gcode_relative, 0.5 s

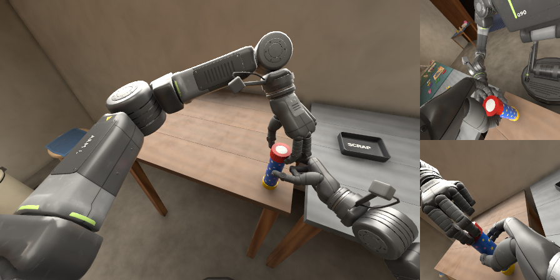R 472 -13 99, 2 98 -21, 100 -1 2, 33, tips 16 21 125, 23 69 125, 7 68 125, -10 43 56, -22 42 51. L 470 -7 159, 0 1 -100, 58 81 1, 39, tips 16 -19 124, 24 -73 125, 5 -72 125, -10 -43 55, -22 -42 50. Base. Head 23 36. Camera 157 33 484, 63 31 -71, 38 -92 -7

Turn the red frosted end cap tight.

T1 G91 G1 X0.3 Y0.2 Z-0.2 A0.0 B0.0 C0.0 S39.6
T1 M100 (thumb) 1.4 -21.1 4.2
T1 M100 (index) 1.3 9.2 1.4
T1 M100 (middle) 0.1 6.8 1.3
T2 G91 G1 X0.5 Y0.5 Z26.8 A0.1 B-0.2 C1.7 S49.4
T2 M100 (thumb) 1.6 13.3 1.2
T2 M100 (index) 0.2 -9.0 1.1
T2 M100 (middle) -0.2 -10.0 1.1
